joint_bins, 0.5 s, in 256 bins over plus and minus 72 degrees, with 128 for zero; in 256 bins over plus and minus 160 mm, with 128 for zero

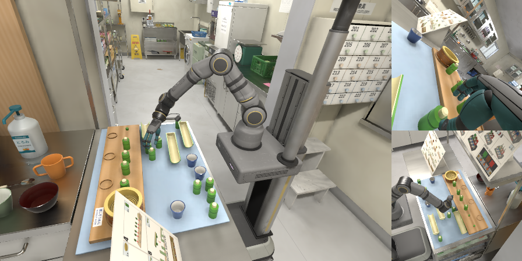R joints 21 32 -6 106 -106 -56 51, 506 -52 90, 17 20 -96, 62 74 26, 48, tips 13 9 104, 18 70 105, 4 70 105. Torso joints 579. Base. Camera 534 706 651, -25 -81 -54, -97 25 6

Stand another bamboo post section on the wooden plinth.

129 137 129 127 133 130 120 121 128 132 128 128 123 128 128 124 128 128 128 128 128
